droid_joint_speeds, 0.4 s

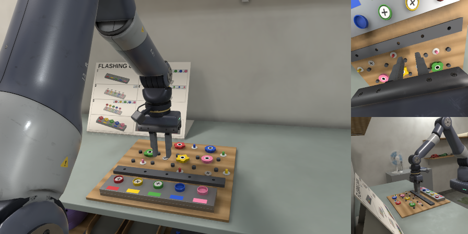R joints 0 44 83 0 53 0, 542 2 69, 0 0 -100, 0 100 0, 29. Torso joints 498. Base. Camera -50 -216 417, 90 26 -36, 26 -96 -5

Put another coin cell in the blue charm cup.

[-0.05, 0.34, -0.53, 0.01, 0.17, 0.04, 0.74, 0.000, 0.000, 0.000, 0.000]
